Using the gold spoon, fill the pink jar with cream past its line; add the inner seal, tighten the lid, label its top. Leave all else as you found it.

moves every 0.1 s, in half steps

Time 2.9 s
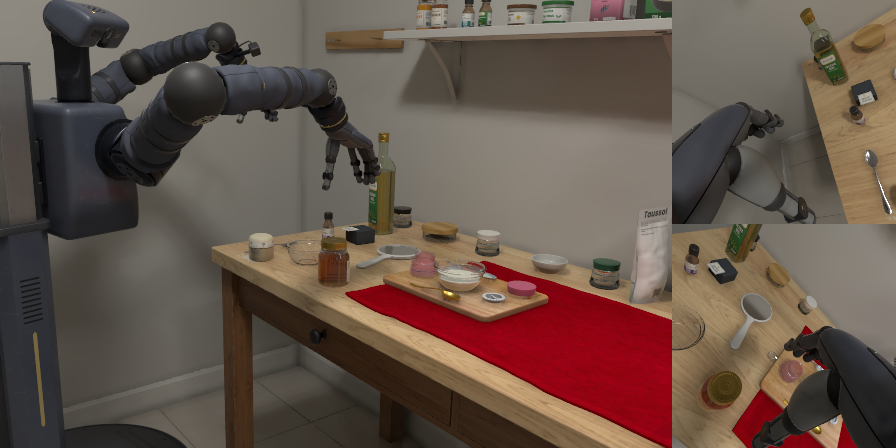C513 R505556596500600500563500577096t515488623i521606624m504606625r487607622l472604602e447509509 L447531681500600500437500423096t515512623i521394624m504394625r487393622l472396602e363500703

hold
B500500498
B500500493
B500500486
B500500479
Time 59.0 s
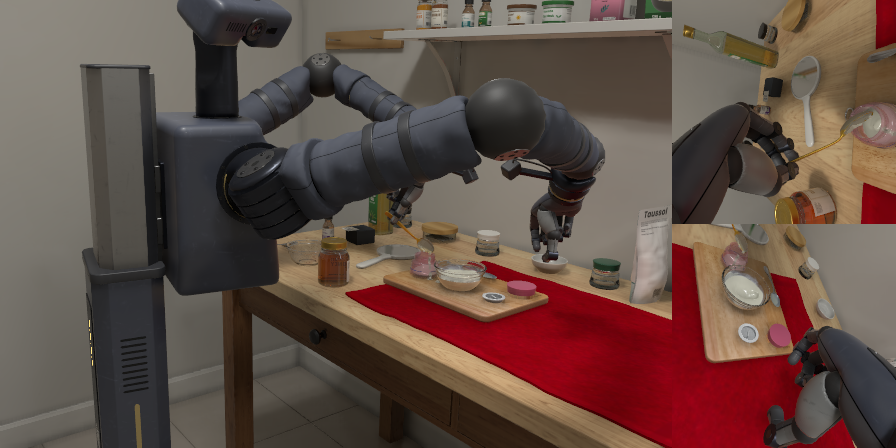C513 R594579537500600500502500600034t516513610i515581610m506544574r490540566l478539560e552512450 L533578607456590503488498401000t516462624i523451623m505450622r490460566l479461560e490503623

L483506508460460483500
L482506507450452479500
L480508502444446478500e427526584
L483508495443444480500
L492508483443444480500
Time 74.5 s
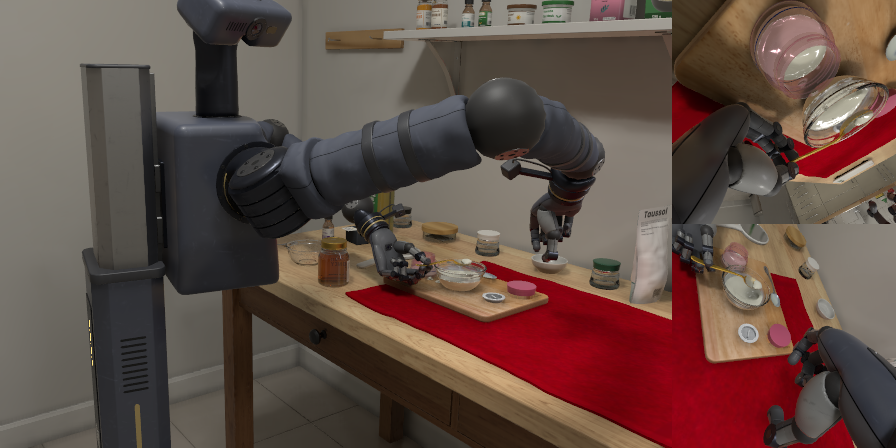C513 R594579537500600500502500600034t516513610i515581610m506544574r490540566l478539560e552512450 L546596578561492421491400503000t516462624i523451623m505450622r490460566l479461560e456543660

L459492556506528492500
L453490569504532500500
L451488570506528507500
L452488567509524510500
L454488567511520511500
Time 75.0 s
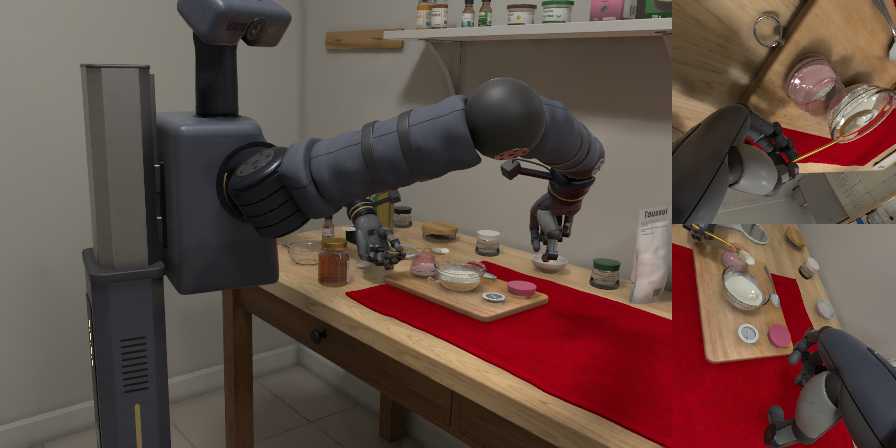C513 R593579537500600500502500600034t516513610i515581610m506544574r490540566l478539560e552512450 L533594595539498408493400499000t516462624i523451623m505450622r490460566l479461560e437551663

L457488564513518514500
L469484552524520519500
L485478535537520525500
Re500500500 L501472518548520529500e561444495
L511468509556520532500e583436490
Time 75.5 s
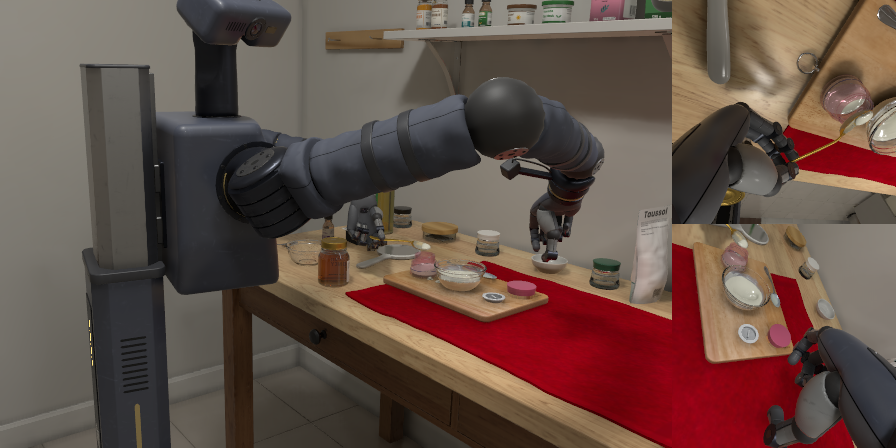C513 R593579537500600500502500600034t516513610i515581610m506544574r490540566l478539560e552512450 L525590607520529406510404473000t516462624i523451623m505450622r490460566l479461560e440542664

L514466504558520531500e596434480
L515466500559522530500e600432469
L519468495558524527500
L520472493559528525500
L520476493559532521500
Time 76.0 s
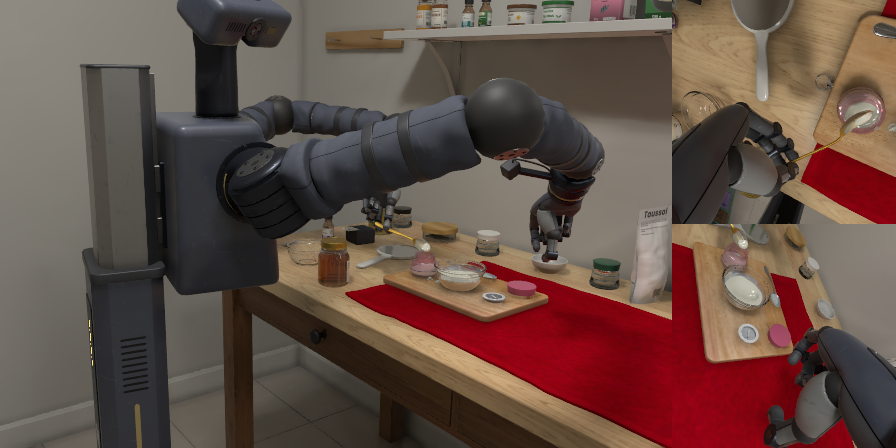C513 R593579537500600500502500600034t516513610i515581610m506544574r490540566l478539560e552512450 L528584609487574434520436425000t516462624i523451623m505450622r490460566l479461560e466525655

L519478491556534517500e587442433
L518480488557536515500e578426420
L519482486555536515500e571416404
L518484484552534516500e564422397
L515486485548532514500e556442400
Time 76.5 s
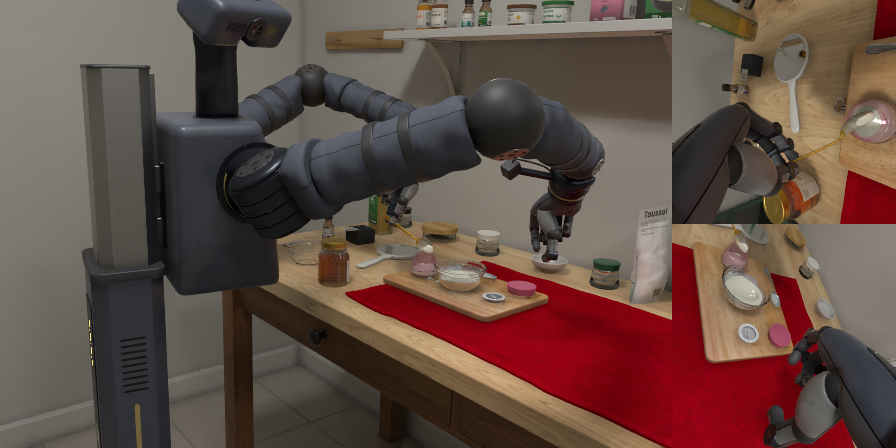C513 R593579537500600500502500600034t516513610i515581610m506544574r490540566l478539560e552512450 L532579608460591486497483401000t516462624i523451623m505450622r490460566l479461560e486507632

L511492489537524509500e538468427
L506496492524516506500
L502498496512508503500
hold
hold
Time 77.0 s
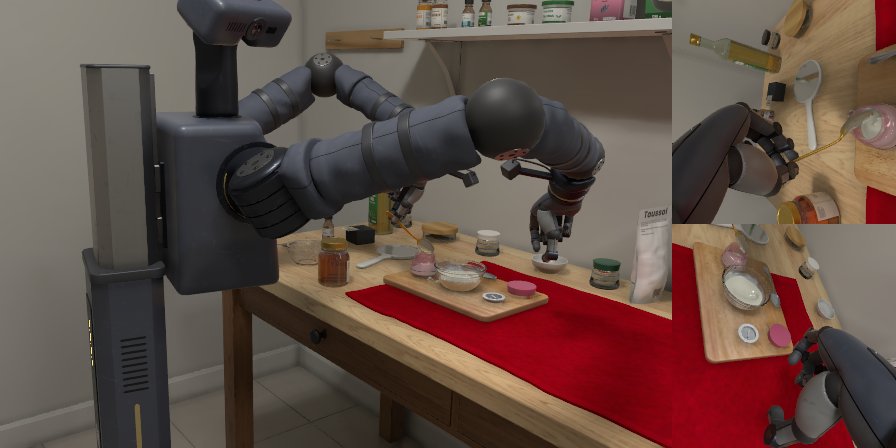C513 R593579537500600500502500600034t516513610i515581610m506544574r490540566l478539560e552512450 L533578607455588510484503401000t516462624i523451623m505450622r490460566l479461560e492502621

hold
hold
hold
hold
hold
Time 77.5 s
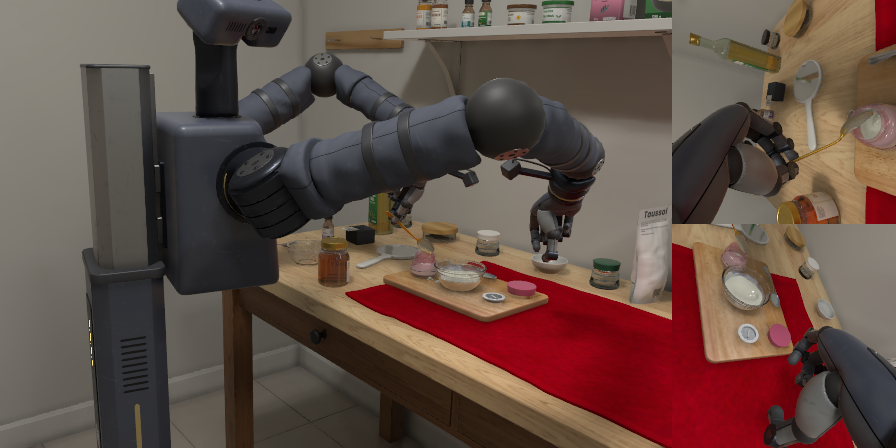C513 R593579537500600500502500600034t516513610i515581610m506544574r490540566l478539560e552512450 L533578607455589510484503401000t516462624i523451623m505450622r490460566l479461560e492502621

hold
hold
hold
L497500501493494497500
L494500504485486494500
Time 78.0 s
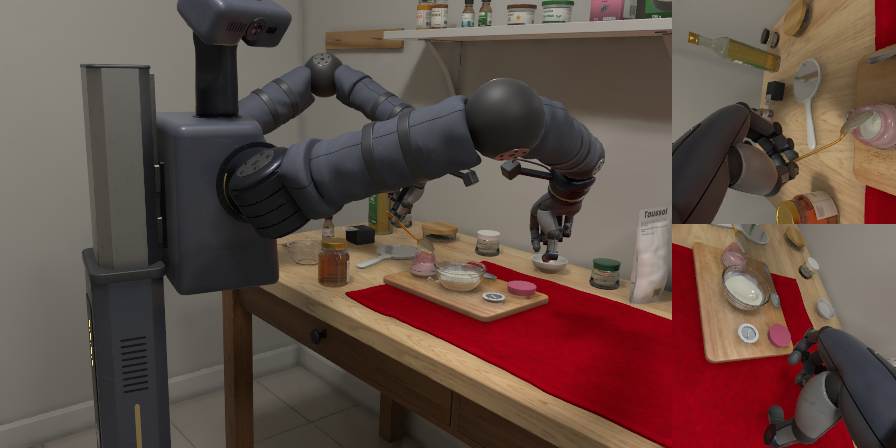C513 R594579537500600500502500600034t516513610i515581610m506544574r490540566l478539560e552512450 L533578607455589508486501401000t516462624i523451623m505450622r490460566l479461560e492502622

L489502506472472488500
L482506507460460483500
L480508507450452481500
L480508502444448478500
L483508493444444478500e422532580
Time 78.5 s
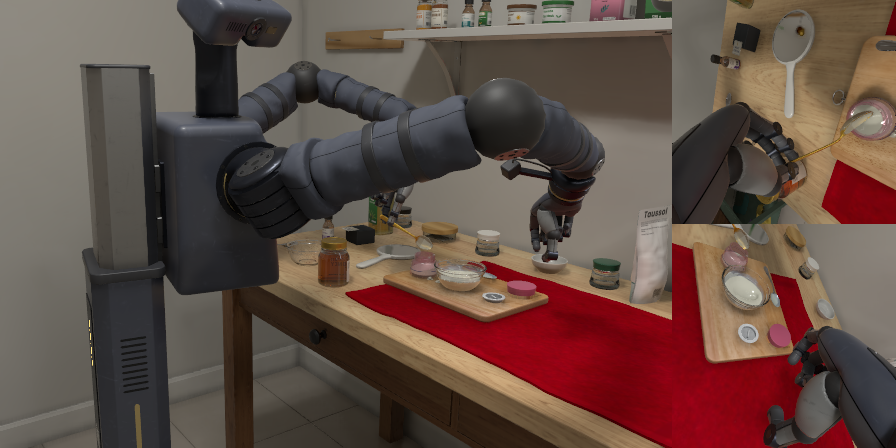C513 R593579537500600500502500600034t516513610i515581610m506544574r490540566l478539560e552512450 L530579606472590465515468406000t516462624i523451623m505450622r490460566l479461560e478508641

L490508483443444480500e425538568
L505510463442444482500e440546555
L518510447442444484500e453554545
L527510437441446486500e463556536
L532510435439446485500e468556530
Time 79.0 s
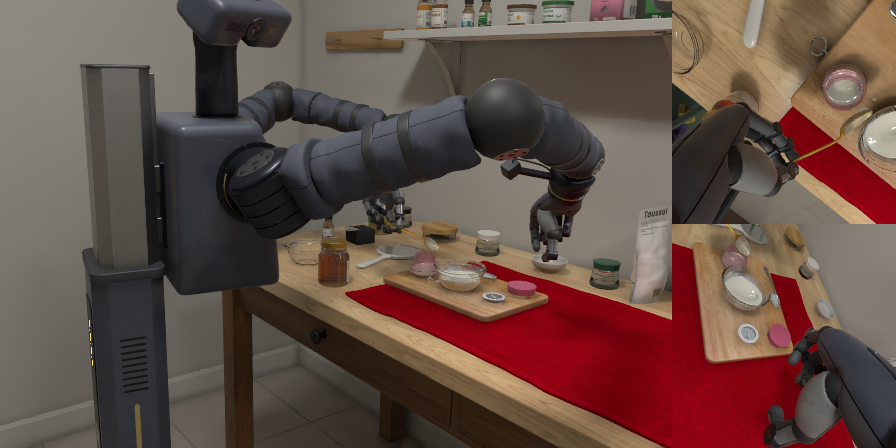C513 R593579537500600500502500600034t516513610i515581610m506544574r490540566l478539560e552512450 L534581593523554419546420461000t516462624i523451623m505450622r490460566l479461560e463520655

L533514432438446487500e472560525
L534520434441448490500e481570520
L533534442448456495500e498574510
L530548454457468499500
L520550474474482500500
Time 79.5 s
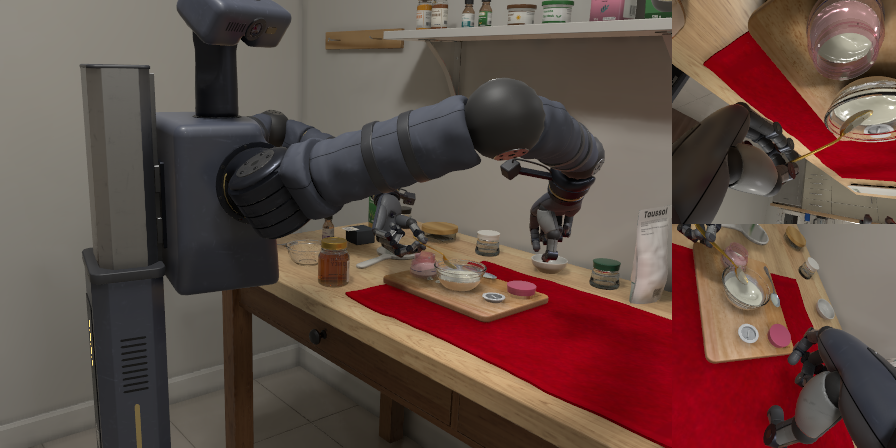C513 R593579537500600500503500600034t516513610i515581610m506544574r490540566l478539560e552512450 L545586578562509422544414524000t516462624i523451623m505450622r490460566l479461560e459538659

L511544489490494498500
L509538499502500490500
L513534505510500482500
L516526509510500481500
L516520509511500479500
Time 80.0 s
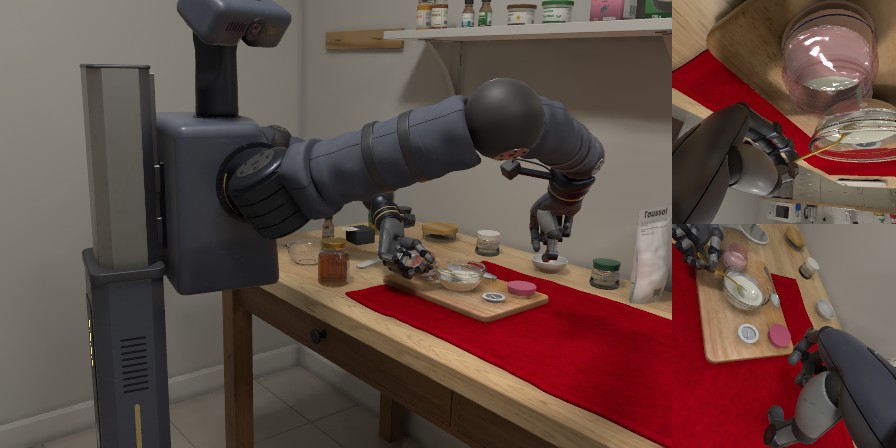C513 R593579537500600500502500600034t516513610i515581610m506544574r490540566l478539560e552512450 L548596578565503424534409525000t516462624i523451622m505450622r490460566l479461560e460546658

L511514505513500475500
L504510502514500471500
L498504499518500468500
L493500497519500467500
L489496495516500468500
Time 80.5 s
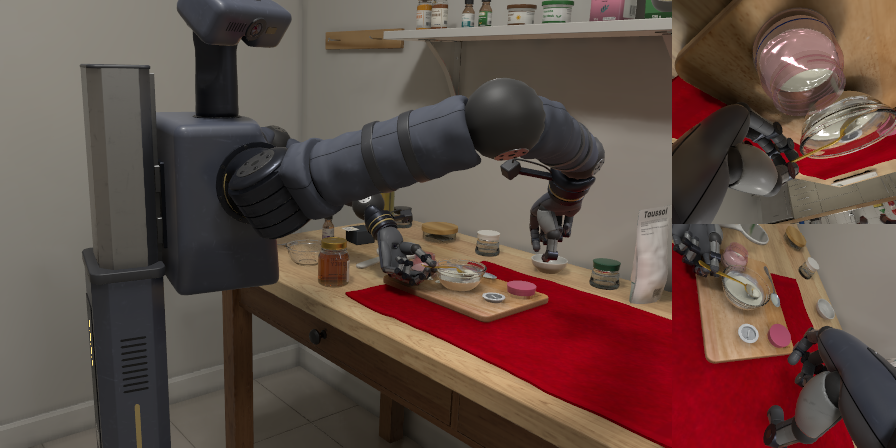C513 R593579537500600500502500600034t516513610i515581610m506544574r490540566l478539560e552512450 L549598578564496423507401511000t516462624i523451623m505450622r490460566l479461560e459545659

L486494496516502468500
L478492510514510473500
L467490532510520482500
L457490556505528493500
L453488569504532500500
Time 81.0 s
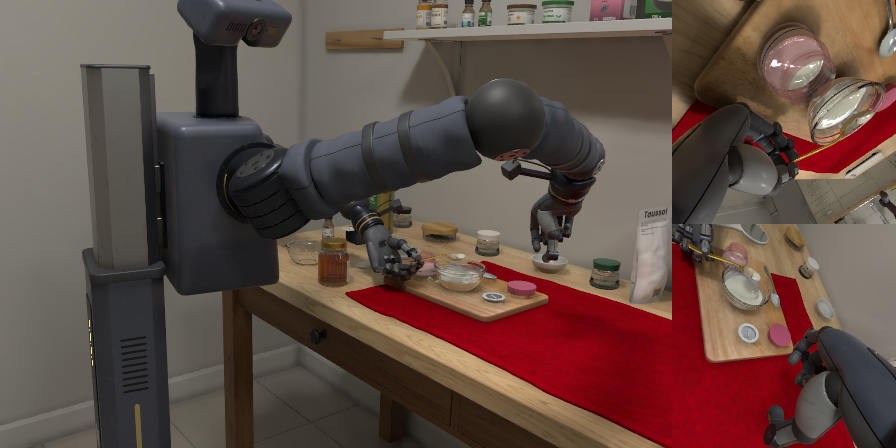C513 R593579537500600500502500600034t516513610i515581610m506544574r490540566l478539560e552512450 L542596584552492415488401502000t516462624i523451623m505450622r490460566l479461560e446551662

L451488568507530505500
L452490567509524510500
L454490567510520513500
L455488566513518514500e474472504
L469484552524518519500
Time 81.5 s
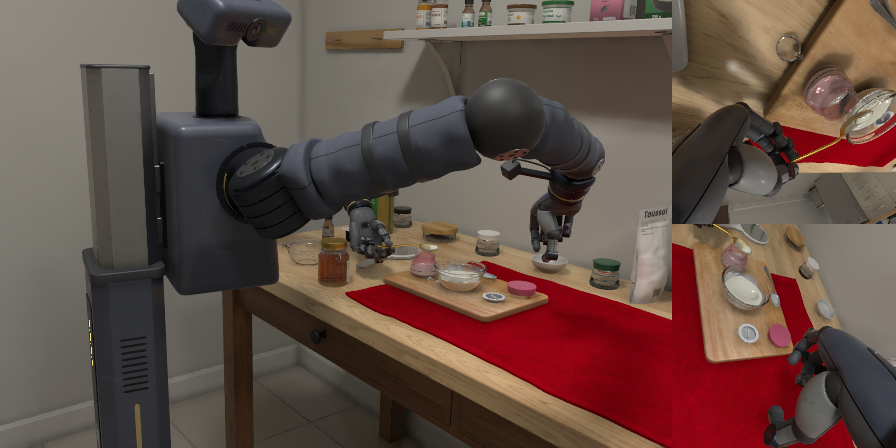C513 R593579537500600500502500600034t516513610i515581610m506544574r490540566l478539560e552512450 L528593602533504406497400495000t516462624i523451623m505450622r490460566l479461560e434549664

L485476535537520525500
L500470520548522529500
L509468510557520531500
L514466502558520531500
L518466499558520531500e605432468
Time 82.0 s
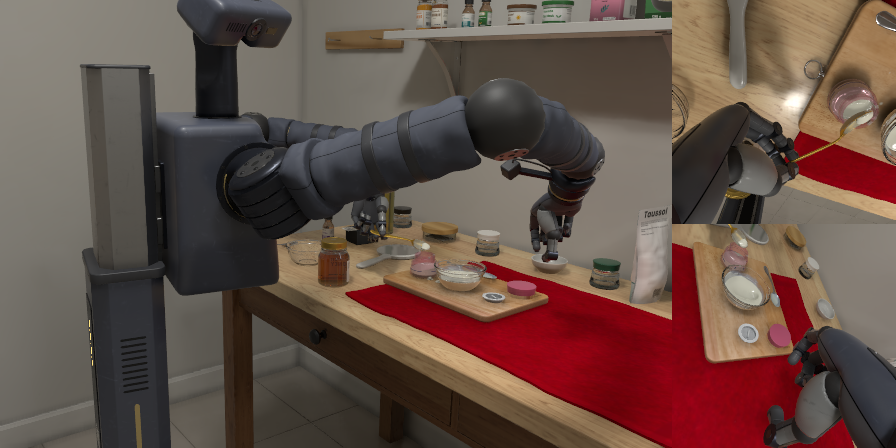C513 R593579537500600500502500600034t516513610i515581610m506544574r490540566l478539560e552512450 L526587608508549413517414452000t516462624i523451623m505450622r490460566l479461560e449536662

L519470495558524527500e605430458
L520474493560528523500e601432447
L518476493559532521500
L518478493556534517500
L520480489554536516500e579430421
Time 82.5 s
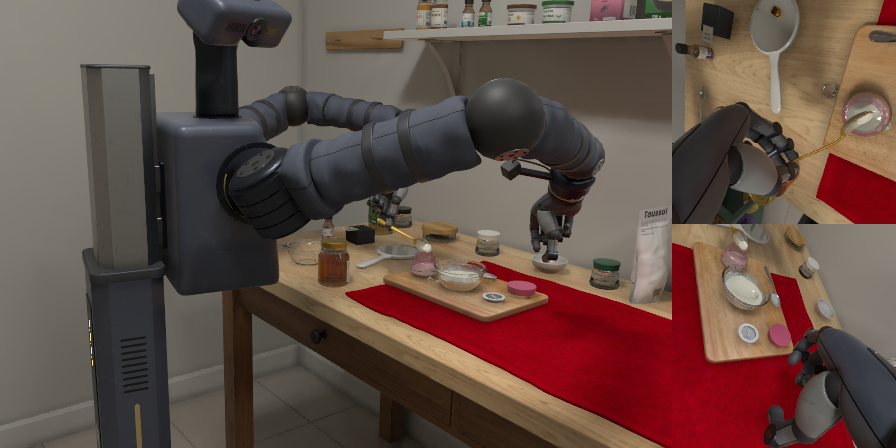C513 R594579537500600500502500600034t516513610i515581610m506544574r490540566l478539560e552512450 L529582608475584453512455412000t516462624i523451623m505450622r490460566l479461560e475520648

L519482486555536515500e574414403
L518484484555534515500e564420395
L513486484550532515500e554442399
L509490489537524511500e538468427
L507496494524516506500
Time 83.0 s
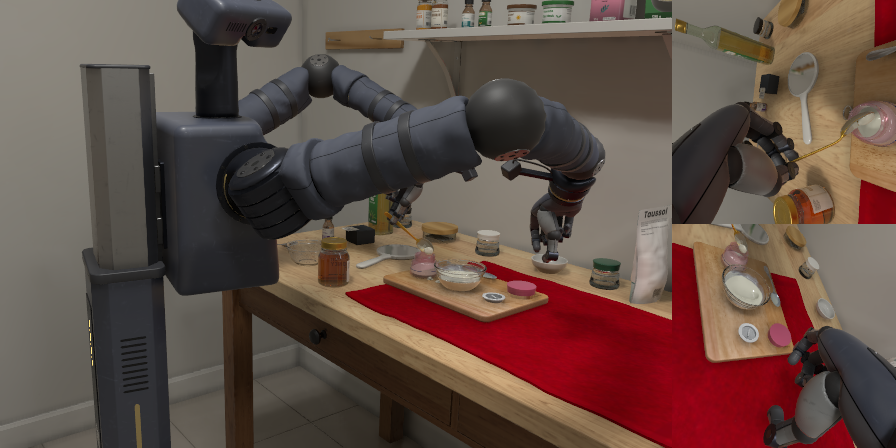C513 R594579537500600500502500600034t516513610i515581610m506544574r490540566l478539560e552512450 L533578607455589504487498401000t516462624i523451623m505450622r490460566l479461560e491503623

L503498499
hold
L500500500500500500500
hold
hold
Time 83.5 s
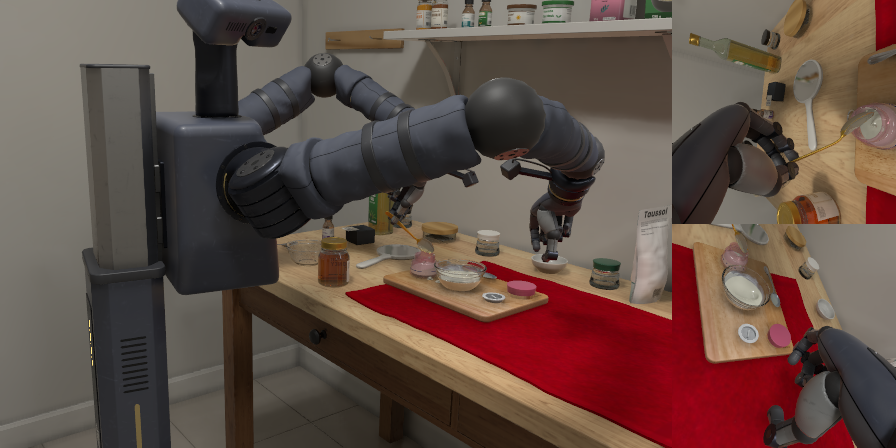C513 R593579537500600500502500600034t516513610i515581610m506544574r490540566l478539560e552512450 L533578607455589510484503401000t516462624i523451623m505450622r490460566l479461560e492502621

hold
hold
hold
hold
hold
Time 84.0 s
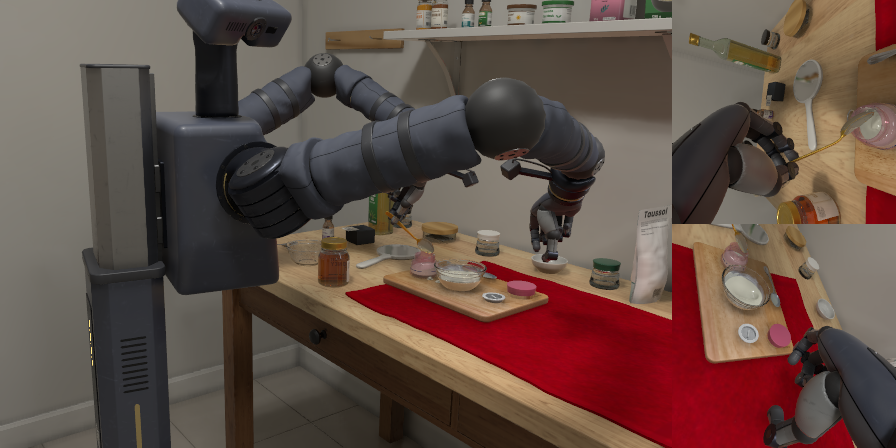C513 R593579537500600500502500600034t516513610i515581610m506544574r490540566l478539560e552512450 L533578607455589510484503401000t516462624i523451623m505450622r490460566l479461560e492502621

hold
L497482497
L496468494498502499500
L497468488492510492500
L500478480484520487500
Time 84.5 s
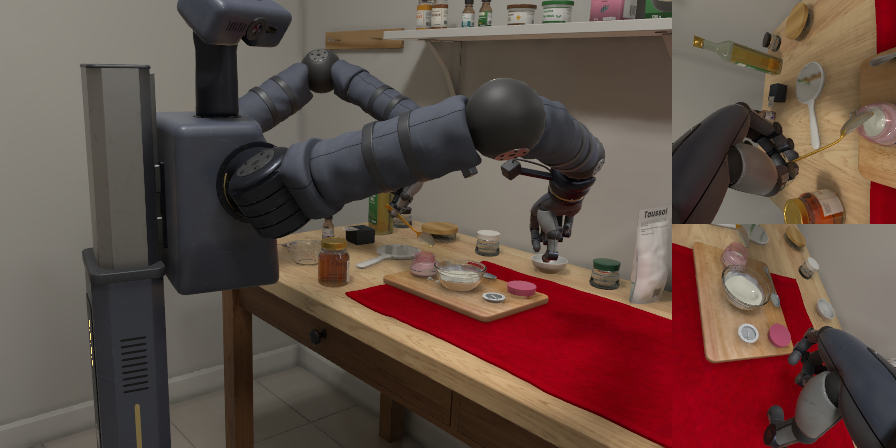C513 R594579537500600500502500600034t516513610i515581610m506544574r490540566l478539560e552512450 L533573605457590509481501402000t516462624i523451623m505450622r490460566l479461560e490500622

L506500476476530479500
L510524472472536475500
L515536469468538473500
L518538468468538473500e470522550
L518538468469538471500e471528548
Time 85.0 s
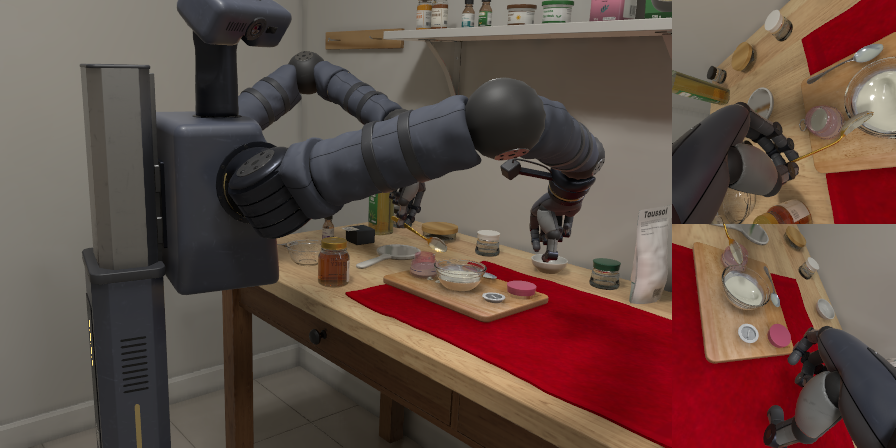C513 R593579537500600500502500600034t516513610i515581610m506544574r490540566l478539560e552512450 L536578598477597497452486413000t516462624i523451623m505450622r490460566l479461560e481502634

L520540467471536472500e473538549
L521544470472534475500e479546545
L520546474474530478500
L513546479480522485500
L507546488489512491500
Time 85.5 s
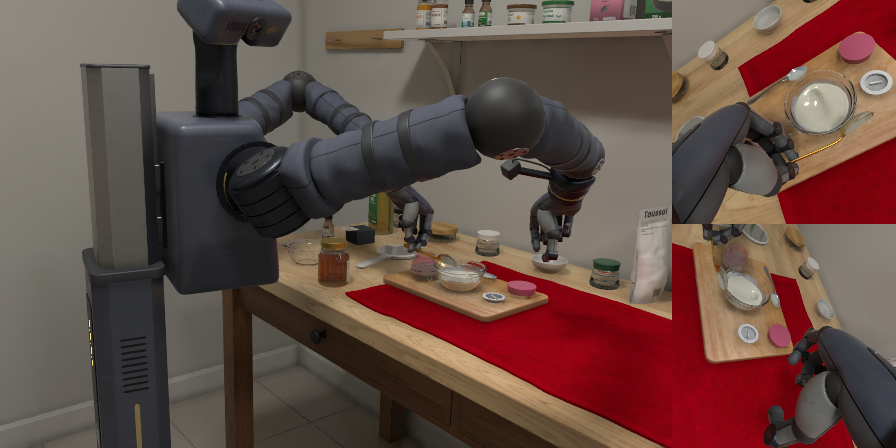C513 R593579537500600500502500600034t516513610i515581610m506544574r490540566l478539560e552512450 L542591589495597475423481439000t516462624i523451623m505450622r490460566l479461560e476513644

L504542495495506496500
L501538498
L499536502
L500534500e510514498
L500530500e507510499
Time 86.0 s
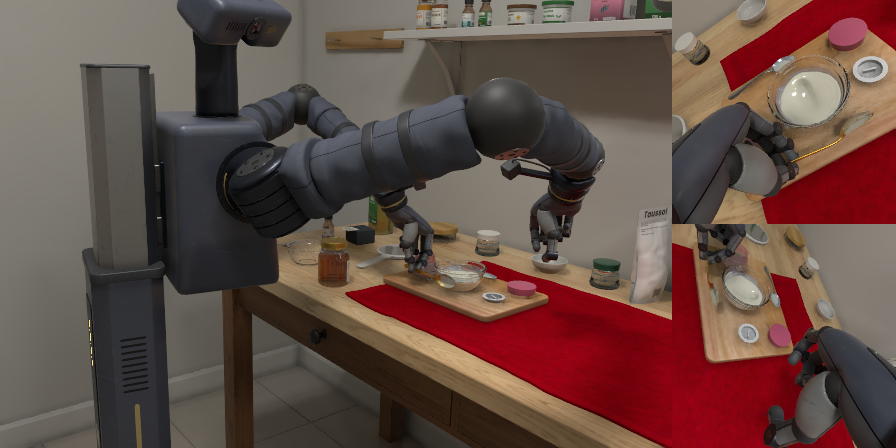C513 R593579537500600500502500600034t516513610i515581610m506544574r490540566l478539560e552512450 L543601588496596473421481441000t516462624i523451623m505450622r490460566l479461560e479520645

L498526499
L500516500
hold
hold
hold
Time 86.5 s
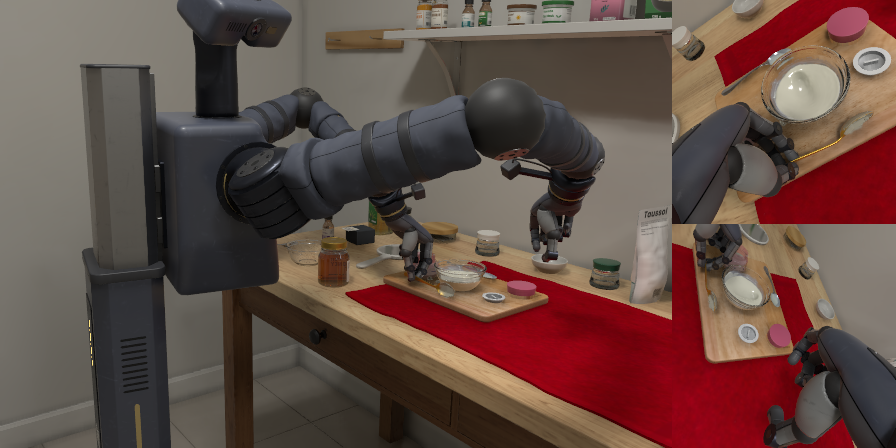C513 R593579537500600500502500600034t516513610i515581610m506544574r490540566l478539560e552512450 L543605588496596474421481441000t516462624i523451623m505450622r490460566l479461560e480522645

hold
hold
hold
hold
hold
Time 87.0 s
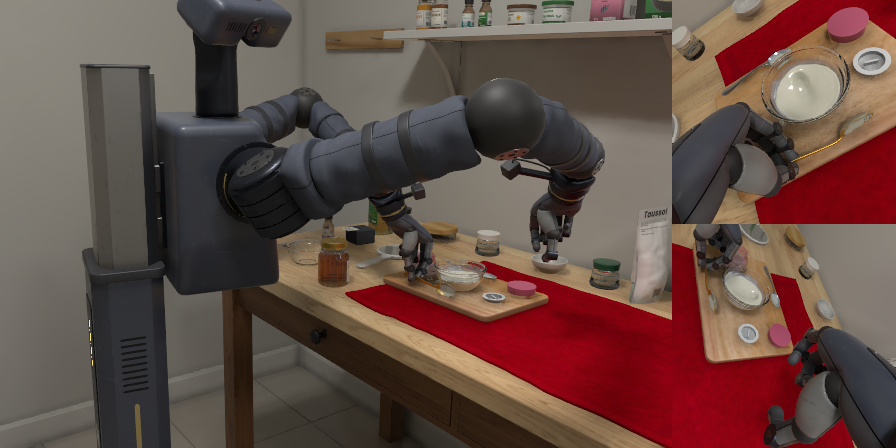C513 R593579537500600500502500600034t516513610i515581610m506544574r490540566l478539560e552512450 L543605588496596474421481441000t516462624i523451623m505450622r490460566l479461560e480522645

hold
hold
hold
Lt500499498i498500500m499499500
Lt499516499
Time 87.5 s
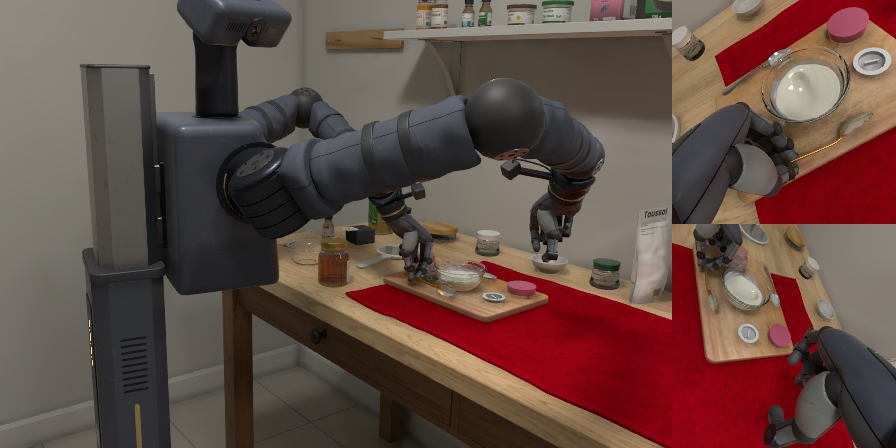C513 R593579537500600500502500600034t516513610i515581610m506544574r490540566l478539560e552512450 L543605588496596474421481441000t516463624i523451623m505450622r490460566l479461560e480522645

Lt500515499m498499501
Lt500518499i498501500
Lt500506500m500500501
Lt499498501i499500500m501501499
Lt499494502
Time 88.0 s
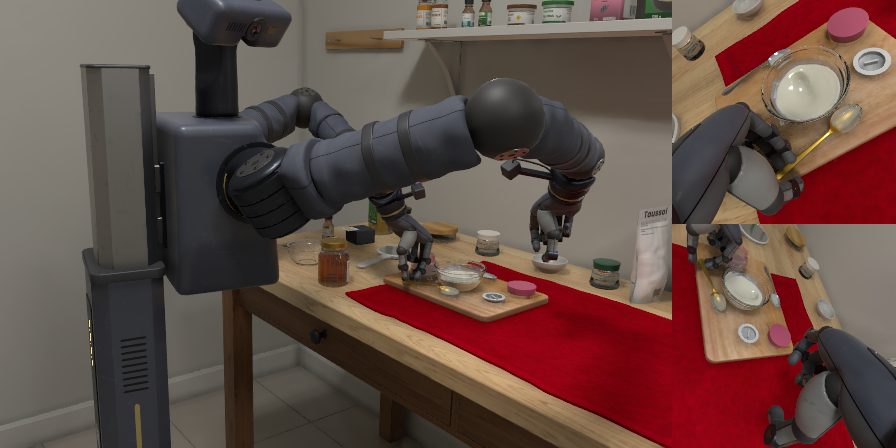C513 R593579537500600500502500600034t516513610i515581610m506544574r490540566l478539560e552512450 L543605588496596474421481441014t516479623i520451623m504449623r490460566l479461560e480522645

hold
hold
Lt500498500
hold
hold
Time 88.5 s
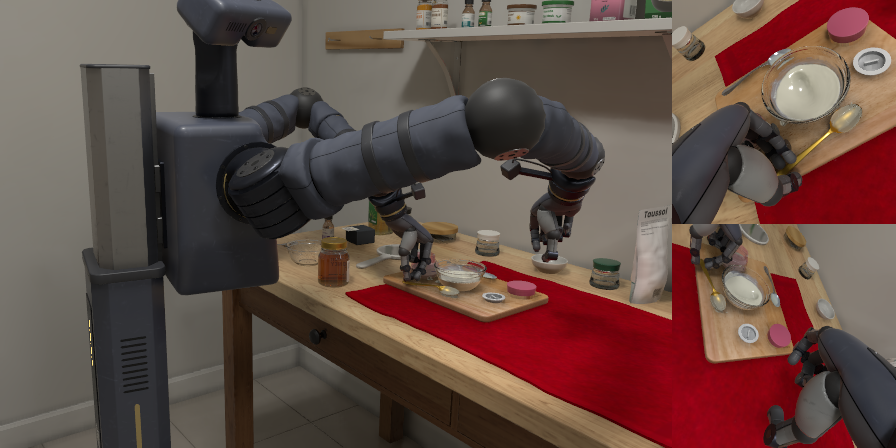C513 R593579537500600500502500600034t516513610i515581610m506544574r490540566l478539560e552512450 L543605588496596474421481441008t515474625i520451623m504450621r490460566l479461560e480522645

L498486499
L498470499
L496454498
L494444498499500497500
L493438506493498491500e460470518
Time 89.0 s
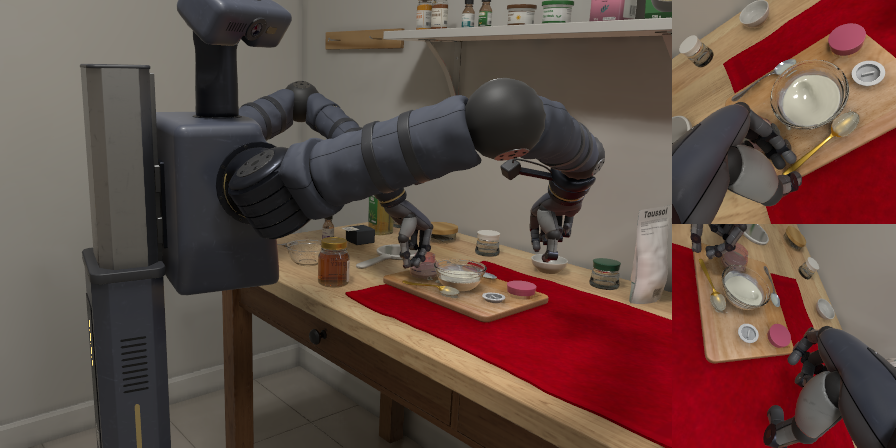C513 R593579537500600500502500600034t516513610i515581610m506544574r490540566l478539560e552512450 L542596588497596473421481441008t515474624i520451623m504450621r490460566l479461560e477517646

R499500502 L490438519485498485500
R495504513500504500500 L489458537476496475500
R488508528501512498500 L490482550469494465500
R482516547501522498500 L489496556466494464500
R479522560502530501500 L489498556466494464500
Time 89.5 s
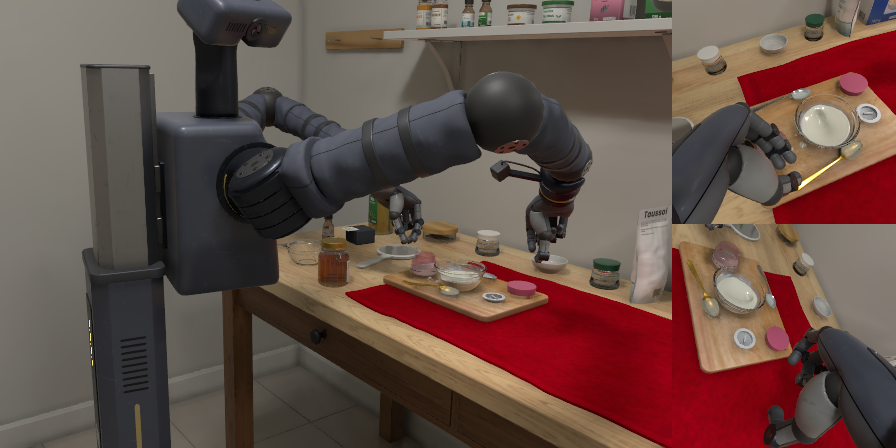C513 R591581543500600500511500599034t516513610i515581610m506544574r490540566l478539560e552509454 L541586597522585453420488441008t515474624i520451623m504450621r490460566l479461560e453524659

R476526566502532501500 L490498554466492462500
R476528566501532498500e499458574 L492500555466492462500
R474534561501528498500e506484561 L493508553467494464500
R475538554502524501500e518520540 L496516550469494465500
R479546545502520501500e527548524 L502532542475494472500
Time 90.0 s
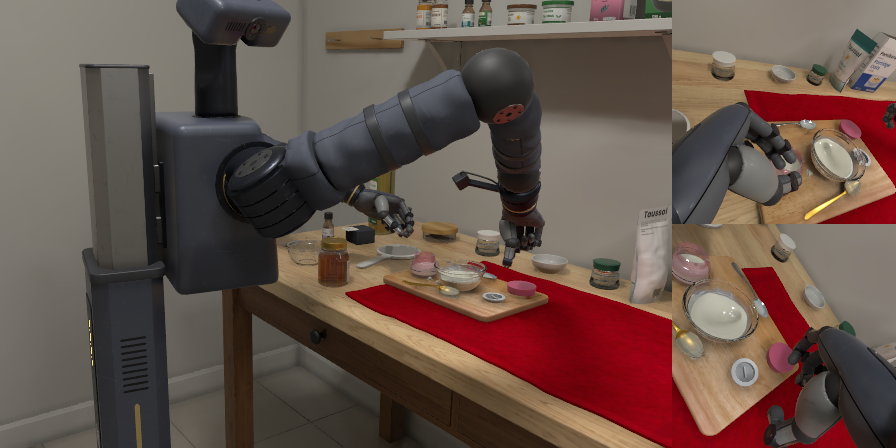C513 R584589560500600501537499593034t516513610i515581610m506544574r490540566l478539560e554504469 L540586611550555433421497438008t515474624i520451623m504450621r490460566l479461560e427543664

R482552538501514498500e530560517 L505554535483496480500e475566494
R487548529501508498500e525556513 L506560527488498486500e488562493
R490534518502504501500e515538506 L505554515
R495516507e506516502 L504536506
R498504499e502506501 L503514499
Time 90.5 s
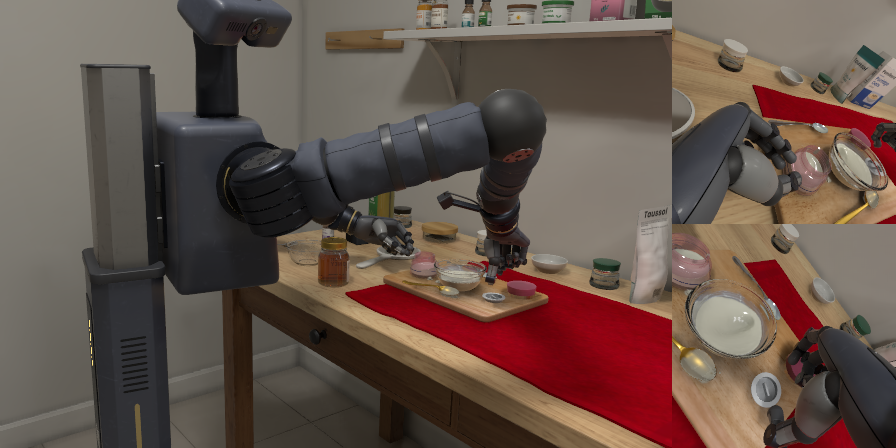C513 R581600567500600501544499590034t516513610i515581610m506544574r490540566l478539560e559516473 L541599617557543429422499437008t515474624i520451623m504450621r490460566l479461560e424556662

hold
hold
hold
R498486488
R497470472
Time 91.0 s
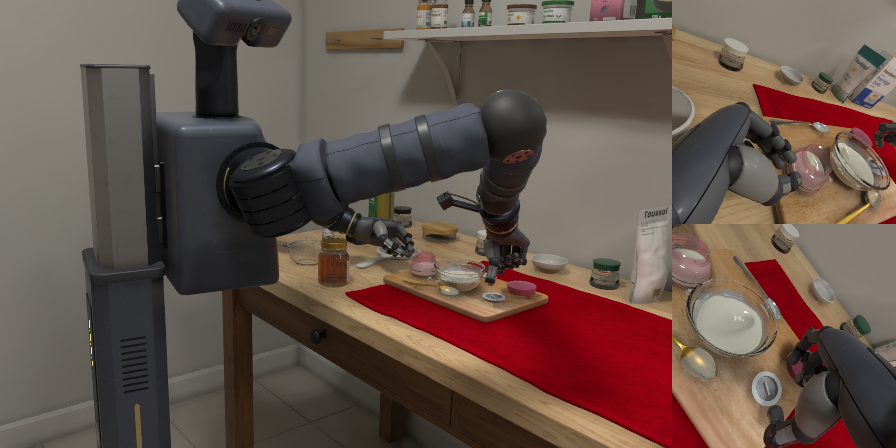C513 R581599566500600501544499590034t516513610i515581610m506544574r490540566l478539560e559515472 L542599617557543430422500437008t515474624i520451623m504450621r490460566l479461560e424557662

R491454449
R484446426
R476452407
R472464397498500499500e455486396
R469470393e446490397
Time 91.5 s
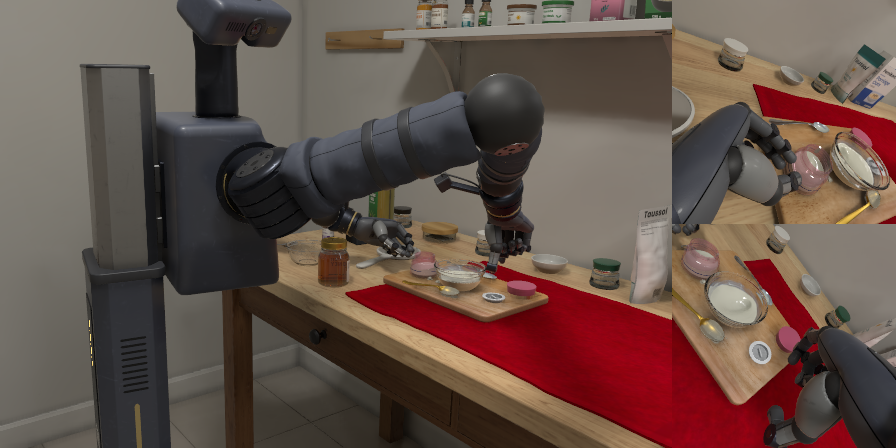C513 R576587545501600502544498590034t516513610i515581610m506544574r490540566l478539560e551510449 L542599616557543430422500437008t515474624i520451623m504450621r490460566l479461560e424557662

R468470395497500501500e440508392
R468470397e436534390
R470472402e435552398
R477480427e449550426 L500500500
R485488454e467538455
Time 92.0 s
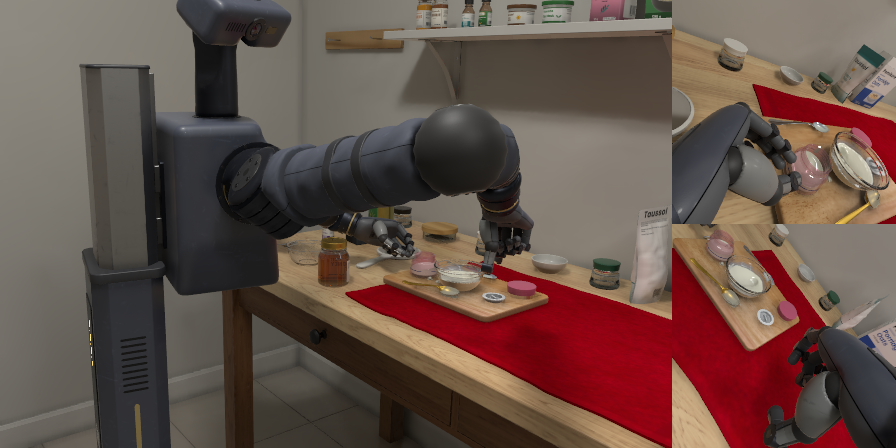C513 R568579519501600502544498590034t516513610i515580610m506544574r490540566l478539560e534519421 L542599616557543430422500437008t515474624i520451623m504450621r490460566l479461560e424557662

R494494478e484520480
Re497506497
hold
hold
hold
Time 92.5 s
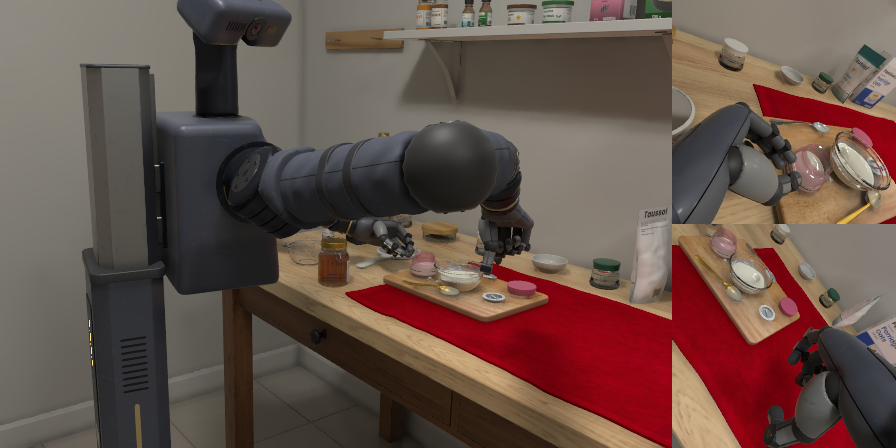C513 R568579517501600501544499590034t516513610i515581610m506544574r490540566l478539560e532522419 L542599617557543430422500437008t515474624i520451623m504450621r490460566l479461560e424557662

R501500498
R504500495500502500500
R508498491500506500500
R513498486502508501500
R517500481502510501500e489510489
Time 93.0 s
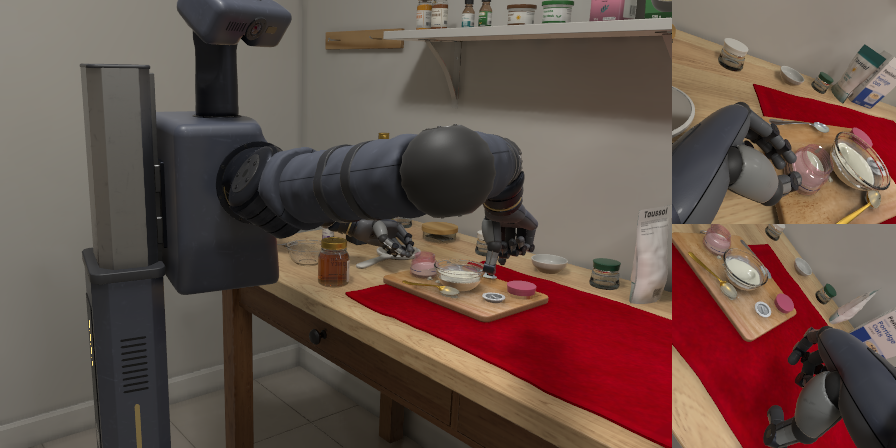C513 R569578515500600501547499588034t516513610i515581610m506544574r490540566l478539560e531523418 L542599617557543430422500437008t515474624i520451623m504450621r490460566l479461560e424557662

R521502476504512500500e484508487
R523500471504514500500e481512483
R524500469504514500500e480518481
R525504467506516502500e480522481
R527508468507516503500e483530484
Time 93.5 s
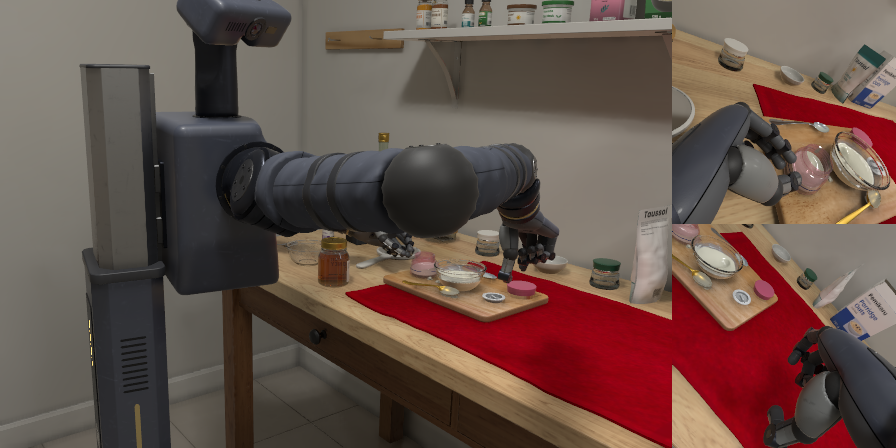C513 R576579507500600506558496581034t516513610i515581610m506544574r490540566l478539560e526528413 L542599616557543430422500437008t515474624i520451623m504450621r490460566l479461560e424557662

R526510470509516504500e483534484
R523514471509516504500e483542484
R524516475511516505500e484544487
R520520483512516507500
R519524491512514507500e496552498
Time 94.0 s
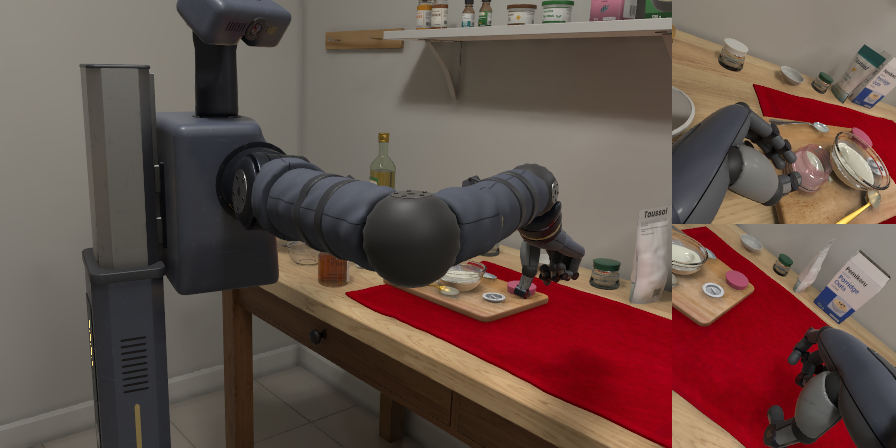C513 R582583501497599516570491571034t516513610i515581610m506544574r490540566l478539560e522540409 L542599617557543430422500437008t515474624i520451623m504450621r490460566l479461560e424557662

R517528501512510507500e501550503 Le500500500
R516528513512508507500e508554508
R513528525511506509500e517556516
R510530537511502509500e523554523
R507528549511498509500e529552530
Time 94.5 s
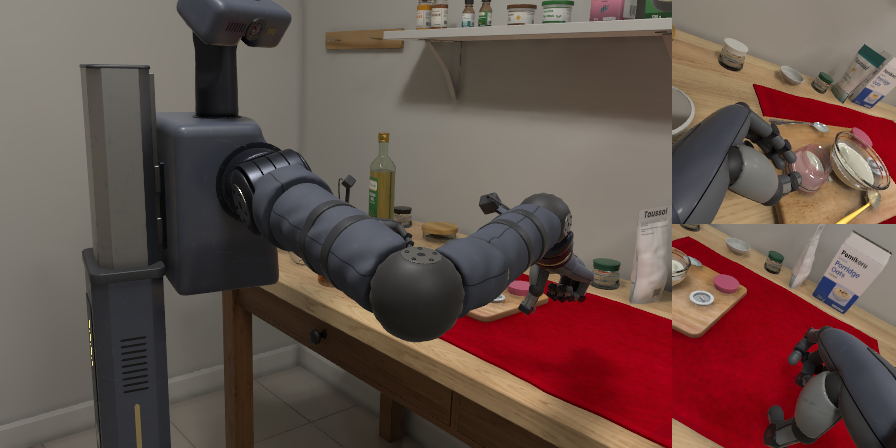C513 R586591506490596527575489565034t516513610i515581610m506544574r490540566l478539560e525555412 L542599616557543430422500437008t515474624i520451623m504450621r490460566l479461560e424557662

R505524559510496507500e532546533
R501520568507492505500e539538541
R498516575505490504500e545530547
R496512581503488503500e548522551
R493508582500486500500e549512553
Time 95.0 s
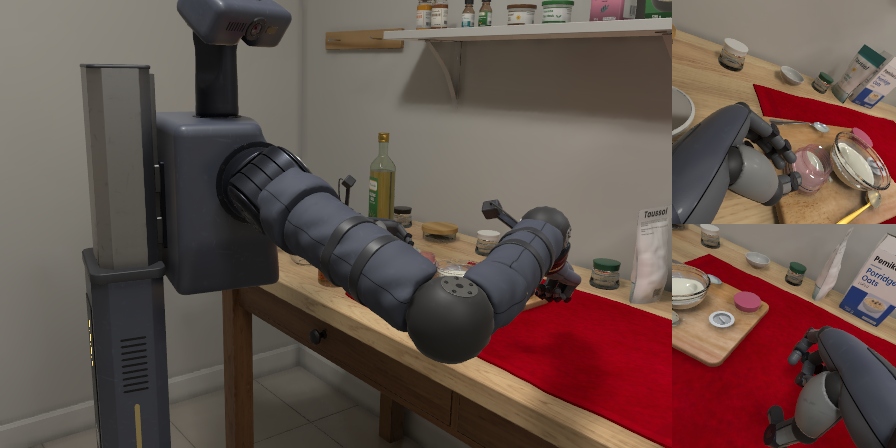C513 R586596525482593532571490570034t516513610i515581610m506544574r490540566l478539560e537565424 L542599617557543430422500437008t515474624i520451623m504450621r490460566l479461560e424557662

R492502581498486499500e550502556
R490500580497486497500e549494558
R489498576494484493500e547490559
R489494571492484492500e545480558
R490492565491486492500e540474554
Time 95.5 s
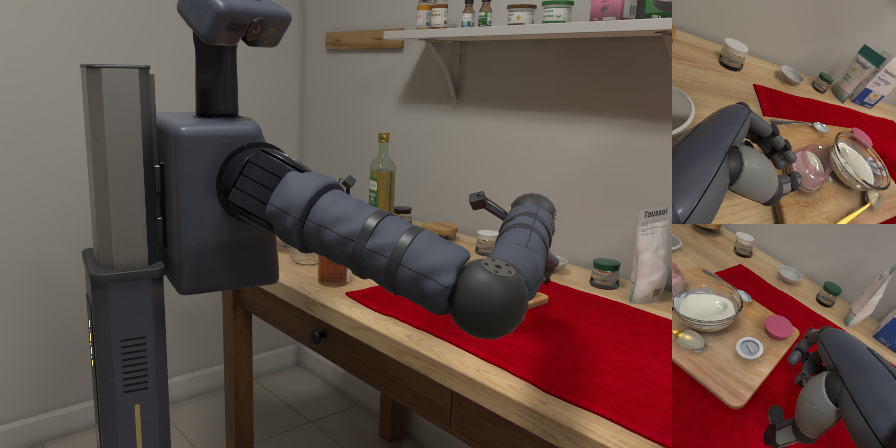C513 R583596546481595525559491580034t516513610i515581610m506544574r490540566l478539560e550563440 L542599617557543430422500437008t515474624i520451623m504450621r490460566l479461560e424557662

R491492557489488489500e536466552
R492492549488488488500e532464548
R495492542488490488500e528462547
R498492536488490488500e523464542
R500492530488492486500e518462534
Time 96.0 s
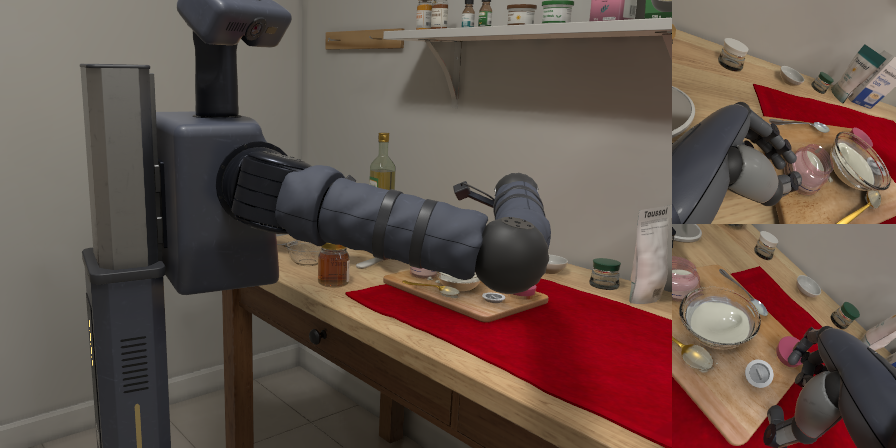C513 R582594559489599512549495587034t516513610i515581610m506544574r490540566l478539560e558553453 L542599617557543430422500437008t515474624i520451623m504450621r490460566l479461560e424557662

R501492524490494487500e514464528
R503492519491494490500e512468529
R503492514491496490500e508472521
R504492510492498492500e507476520
R501496507495498496500e505486515
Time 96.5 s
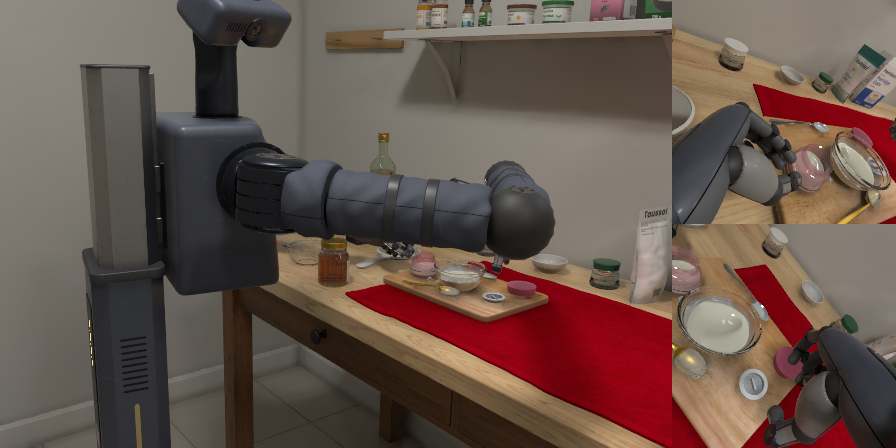C513 R583592563499600503545498589034t516513610i515580610m506544574r490540566l478539560e561545460 L542599617557543430422500437008t515474624i520451623m504450621r490460566l479461560e424557662

R502496505497498497500e502486505
Re501494503
hold
hold
hold
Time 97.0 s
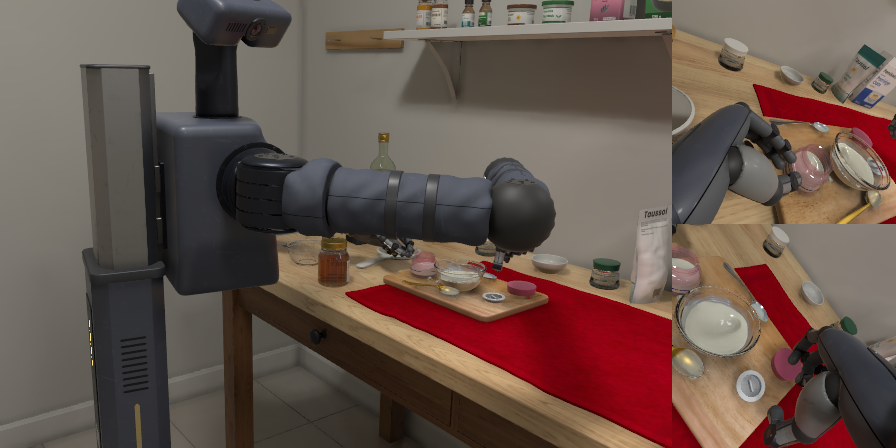C513 R583592564500600501544499590034t516513610i515581610m506544574r490540566l478539560e561543462 L542599617557543430422500437008t515474624i520451623m504450621r490460566l479461560e424557662

Lt500501500i501498501
Lt500508501i501485504m500492503
Lt500521502i502465506m500475507
Lt500528501i502455503m501456506
Lt500528498i502462498m502456501
